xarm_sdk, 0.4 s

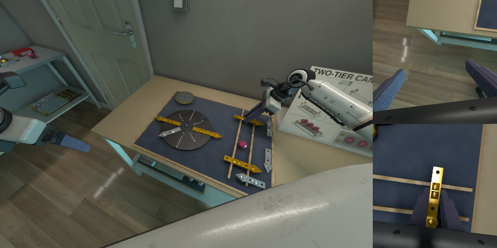R 472 -441 37, 22 27 -94, 76 -64 0, 21. L 437 290 176, 31 4 -95, -36 -92 -16, 128. Base. Head -16 50. Camera 144 -21 509, 61 -18 -77, -28 -96 0
right.set_servo_cartesian([471.9, -441.3, 36.8, -179.9, -20.5, 49.9])
right.set_gripper_position(138)
left.set_servo_cartesian([436.9, 289.9, 175.8, -170.6, -15.8, -24.1])
left.set_gripper_position(850)
base.move(0.0, 0.0, 0.0)
head.move(-16.1, 50.3)

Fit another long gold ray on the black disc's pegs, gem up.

right.set_servo_cartesian([467.5, -393.4, 69.2, -180.0, -20.4, 38.7])
right.set_gripper_position(61)
left.set_servo_cartesian([436.8, 289.9, 176.0, -170.6, -15.8, -24.1])
